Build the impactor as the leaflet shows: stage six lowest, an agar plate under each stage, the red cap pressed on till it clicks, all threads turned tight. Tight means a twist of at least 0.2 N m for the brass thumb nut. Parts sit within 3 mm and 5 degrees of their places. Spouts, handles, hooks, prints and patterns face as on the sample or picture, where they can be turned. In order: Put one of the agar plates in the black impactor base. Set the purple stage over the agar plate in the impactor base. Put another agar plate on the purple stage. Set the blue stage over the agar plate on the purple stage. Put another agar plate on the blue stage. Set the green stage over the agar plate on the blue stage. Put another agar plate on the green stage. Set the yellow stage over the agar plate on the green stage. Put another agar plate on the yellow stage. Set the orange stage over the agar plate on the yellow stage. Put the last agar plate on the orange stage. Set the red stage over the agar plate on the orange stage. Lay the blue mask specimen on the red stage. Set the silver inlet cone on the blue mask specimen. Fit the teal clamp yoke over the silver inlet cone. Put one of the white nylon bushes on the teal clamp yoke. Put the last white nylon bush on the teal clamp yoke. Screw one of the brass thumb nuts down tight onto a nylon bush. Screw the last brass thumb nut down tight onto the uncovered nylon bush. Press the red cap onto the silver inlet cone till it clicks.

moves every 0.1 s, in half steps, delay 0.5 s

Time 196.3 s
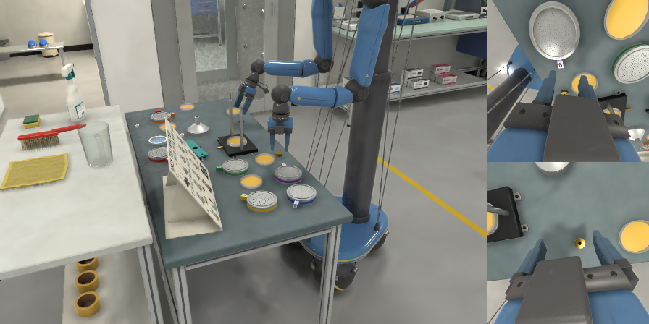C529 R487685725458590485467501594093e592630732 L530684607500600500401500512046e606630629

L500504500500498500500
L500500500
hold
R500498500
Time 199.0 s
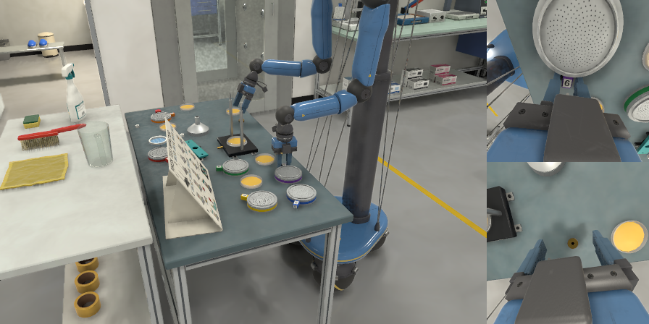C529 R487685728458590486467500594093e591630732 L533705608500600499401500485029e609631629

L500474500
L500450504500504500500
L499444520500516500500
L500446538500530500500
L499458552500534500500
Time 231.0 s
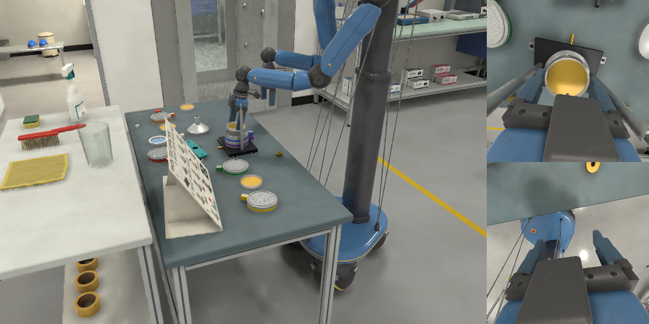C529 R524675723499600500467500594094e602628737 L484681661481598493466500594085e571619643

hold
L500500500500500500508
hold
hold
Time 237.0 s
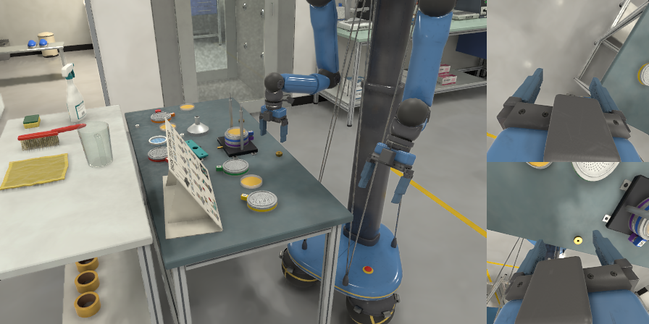C529 R523675618500600499427500568094e585628667 L583651476466590472437500578093e636628558

hold
R498500502500498500497
R490500497500490500500
R479502489500480500500
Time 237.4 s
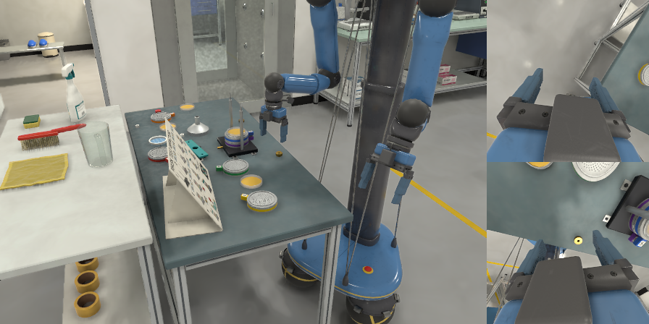C529 R523675617500600500427500568094e585628667 L583652474466590473437500578093e635628558

R471504485500470500497
R467504486500466500500
R463504488500464500497
R463504488500464500500
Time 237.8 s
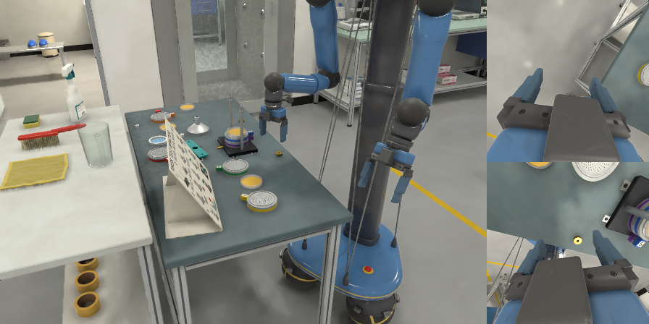C529 R522675618500600499425500567094e585628667 L583651475466590472437500578093e635628558

R463506488500464500497
R463506486500464500500
R465504486500464502497
R465504486500462502500
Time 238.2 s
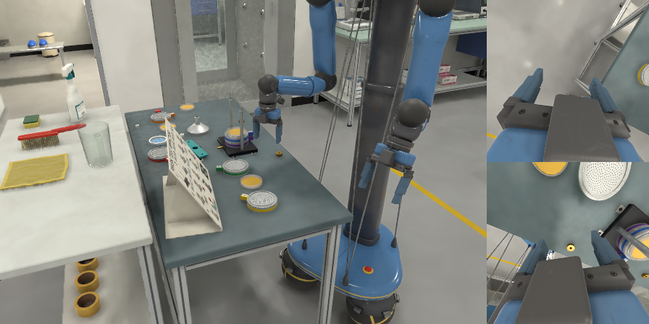C529 R516676615500600499412500548085e581629662 L583652475466590473437500578093e636628558

R463504488500462500497
R463504490500464500500
R463504490500464500497
R463506490500464500500
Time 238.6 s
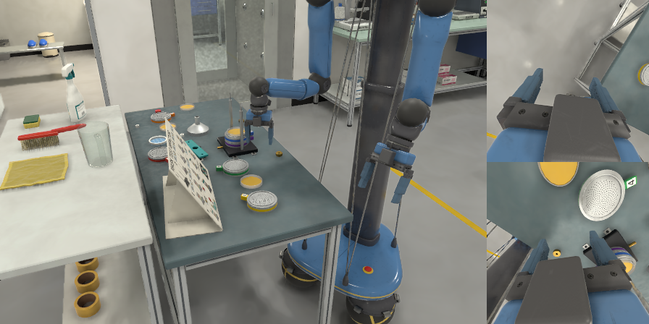C529 R507677611500600499402500518079e572630656 L583652475466590473437500578093e635628558

R466506492500464502497
R466506492500464502500
R464506494500464500497
R464506496500464500500
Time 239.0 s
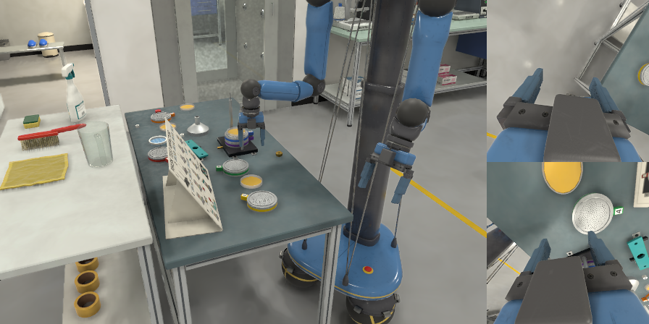C529 R500678609501600499400500493073e567631652 L583652475466590473437500578093e636628558

R464506496500464500497
R464508498500464500500
R466508498500464500497
R466506498500464502500
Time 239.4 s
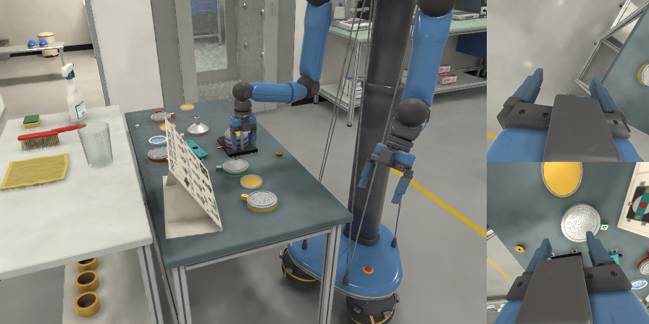C529 R491680607501600500407500462067e559630648 L583652475466590473437500578093e635628558

R466506498500464502497
R466508500500464500500
R468510500500464500497
R470510500500464500500
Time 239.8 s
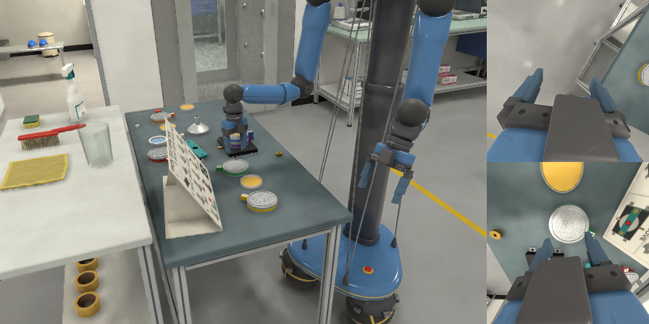C529 R484682606501600500419501441061e554630645 L583652475466590473437500578093e636628558

R470510500500462500497
R474510499500462500500
R476512499500464502497
R480512501500464502500
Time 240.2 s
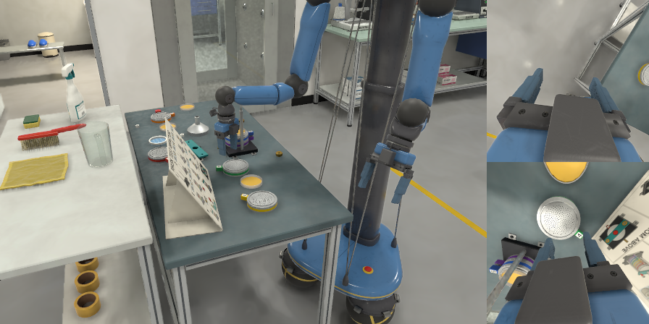C529 R475684606501600500442501419055e546628642 L583652475466590473437500578093e636628558

R484514501500464500497
R488516501498464500500
R492516498498466500500
R496516500500470500500
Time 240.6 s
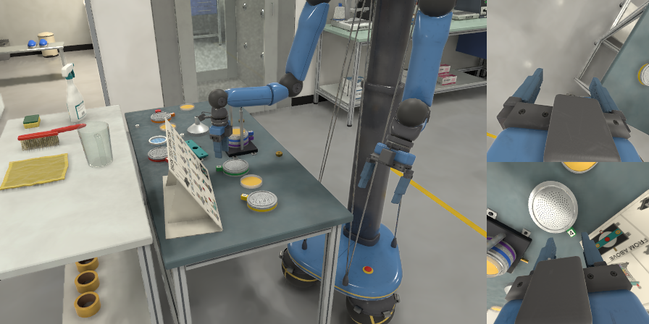C529 R470686606501600500464501407049e542627640 L583652475466590473437500578093e635628558

R500512500500476500500
R500508500500484502500
R500504500500492500500
hold
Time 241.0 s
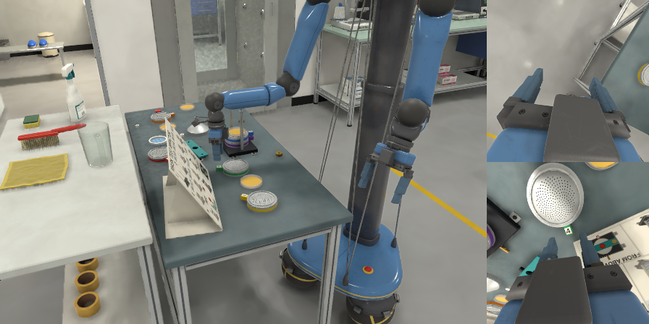C529 R466689606501600500491500400046e539625639 L583652475466590473437500578093e635628558

R500500500500500500500
hold
R500502500500500500483
R500518502500504502500
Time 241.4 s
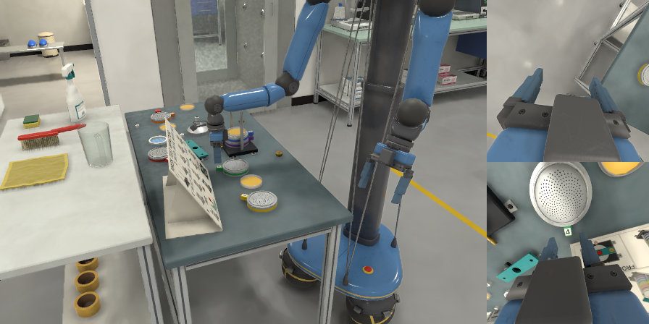C529 R466692606500600500507500400046e538625639 L583652475466590473437500578093e635628558

R500536502500506502500
R502544500500504500500
R500540500500502500500
R500532500
R500524500
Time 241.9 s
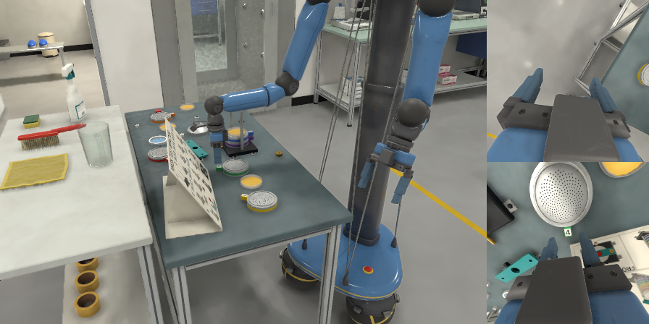C529 R466692606501600500508500400046e538625639 L583652475466590473437500578093e635628558

R500512500
hold
R500500500
R500500500500500500471
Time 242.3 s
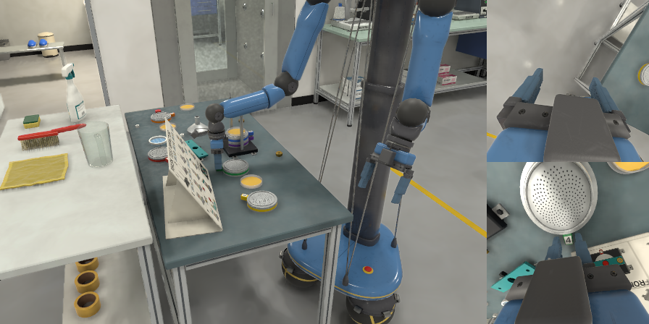C529 R466701606500600500504500400029e537625638 L583652475466590473437500578093e635628558

hold
hold
hold
hold
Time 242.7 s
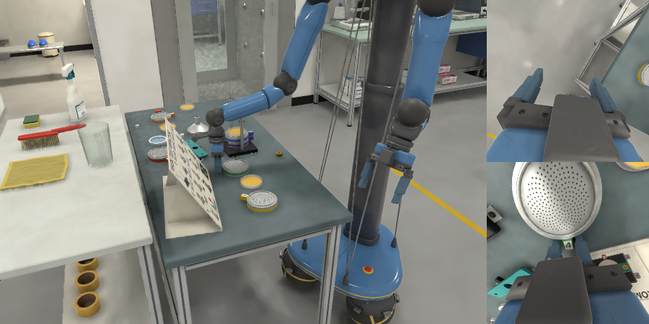C529 R466704606500600500504500400029e536624638 L583652475466590473437500578093e635628558

hold
hold
hold
hold
hold
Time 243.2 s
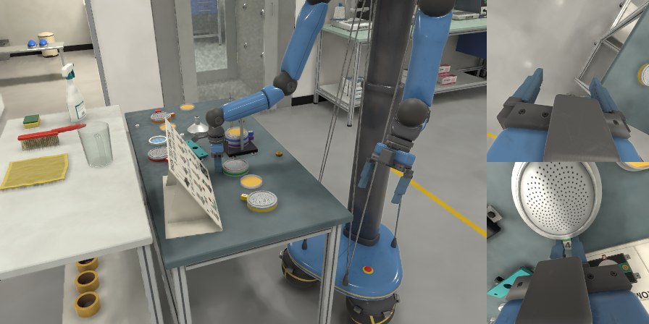C529 R466704606500600500504500400017e536624638 L583652475466590473437500578093e635628558

R502500498
hold
R502500500
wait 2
R500476500500502500500
R500452502500506500500
R500442506500518500500
R501444512500528500500
R501452518500534500500
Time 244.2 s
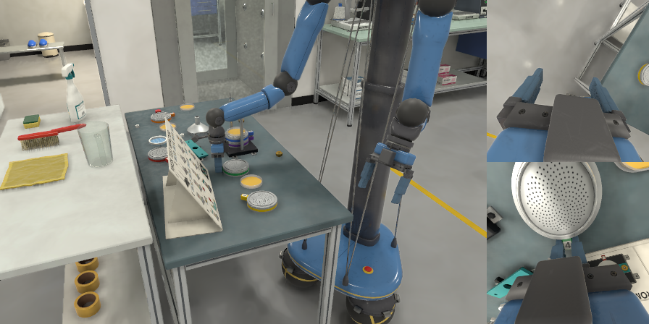C529 R466705606500600500504500400017e536624638 L583652475466590473437500578093e635628558

R499460522500536498500
R497466522500536498500
R497468522500536498500
R499470524500536498500
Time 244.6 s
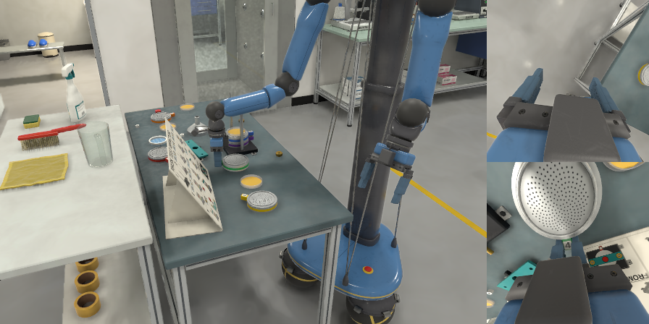C529 R466696606499600500497500400017e538625639 L583652475466590473437500578093e635628558

R499470524500536500500
R499472524500536500500
R499472524500536500500
R499472524500534498500
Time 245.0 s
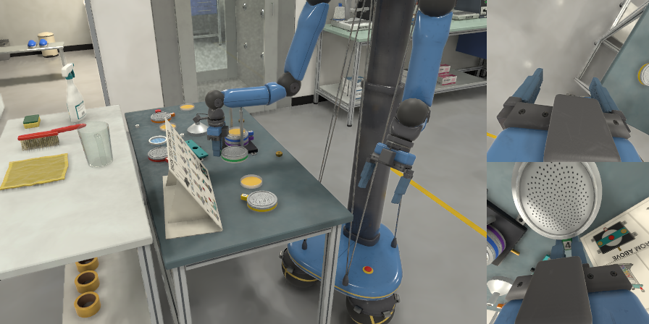C529 R466687610499600500471500404017e540626641 L583652475466590473437500578093e635628558

R499472524500534498500
R497472526500536500500
R499474526500536500500
R499472524500536498500
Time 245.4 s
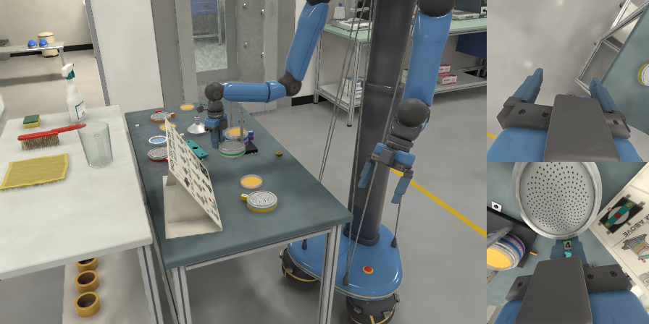C529 R466681616499600500445500416017e541627643 L583652475466590473437500578093e635628558

R499472524500536498500
R499472524500536500500
R499472524500536500500
R499472522500532500500
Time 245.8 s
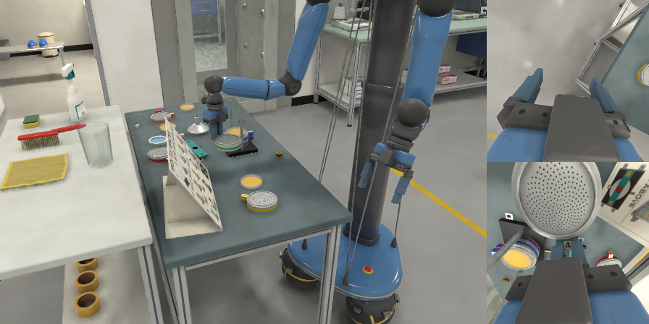C529 R465675621499600500425500434017e541627644 L583652475466590473437500578093e635628558

R499472520498530500500
R499478514498524500500
R499486510500514498500
R500492506500506500500
